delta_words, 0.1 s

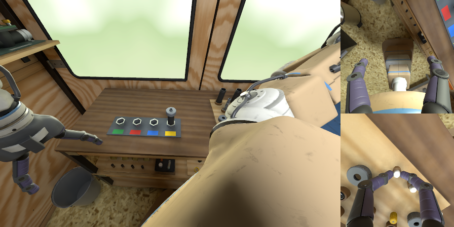R 488 495 381, 10 99 -11, -77 1 -64, 13, tips 0 -16 146, 0 13 146. L -254 289 115, 0 100 0, 62 0 79, 126, tips 0 75 146, 0 -74 147. Base. Head -52 45. Camera 542, 0 71 70, 100 0 0

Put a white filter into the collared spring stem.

R right 0 close 13t500505498i500492497 L right 0 tipaway 0 B500500500
